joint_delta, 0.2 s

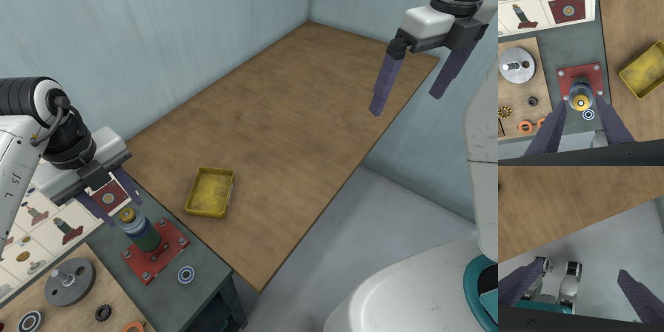R joints 151 27 -122 86 -39 97 -133, 409 -161 317, 0 0 -100, 0 -100 0, 128. L joints 145 63 -130 89 -68 101 -130, 432 427 208, 0 0 -100, 50 -87 0, 50. Torso joints 305. Base. Camera 95 249 658, 61 -16 -78, -31 -95 -6

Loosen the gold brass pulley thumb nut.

R500501500501500499500500 L468519531515479498510500 B500500500
